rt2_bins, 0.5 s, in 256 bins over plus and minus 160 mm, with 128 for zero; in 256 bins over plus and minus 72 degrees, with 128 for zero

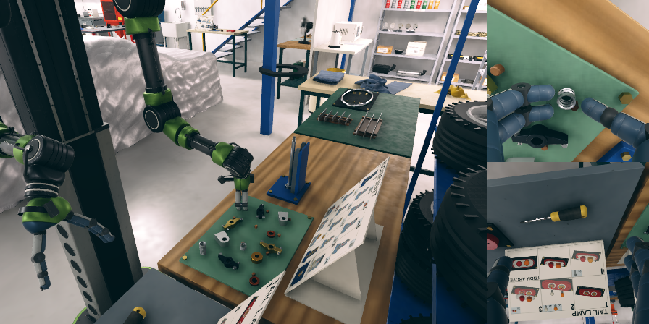R 335 -290 1079, 57 0 -82, 0 100 0, 126, tips 0 -75 146, 12 74 147, -12 74 147. L 432 257 898, 5 3 -100, -42 91 0, 27, tips 0 22 129, 12 -22 131, -12 -22 131. Base. Camera 875 -511 1581, -44 75 -49, 86 51 1

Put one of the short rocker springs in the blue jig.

0 128 128 128 128 128 128 0 128 128 128 128 128 128 128 128 128 128 128 126 128 128 128 237 128 122 128 128 134 128 128 134 128 128 128 128
